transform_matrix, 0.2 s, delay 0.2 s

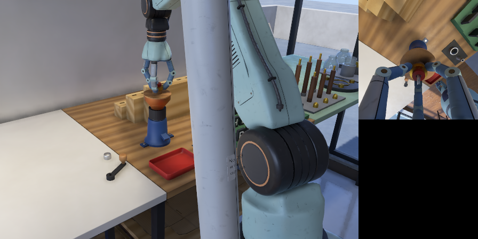R 516 -131 203, -1 -1 -100, -98 -20 1, 31, tips 0 -23 146, 21 12 146, -21 12 146. Base. Camera -306 468 552, 69 -59 -42, -64 -77 3
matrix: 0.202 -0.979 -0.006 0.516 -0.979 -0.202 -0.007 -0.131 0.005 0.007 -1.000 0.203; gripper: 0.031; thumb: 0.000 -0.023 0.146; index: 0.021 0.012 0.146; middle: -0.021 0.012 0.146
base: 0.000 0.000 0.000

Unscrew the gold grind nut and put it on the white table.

matrix: 0.923 -0.385 -0.006 0.516 -0.385 -0.923 -0.008 -0.131 -0.002 0.010 -1.000 0.204; gripper: 0.016; thumb: 0.000 -0.005 0.139; index: 0.001 0.001 0.135; middle: 0.000 0.000 0.135
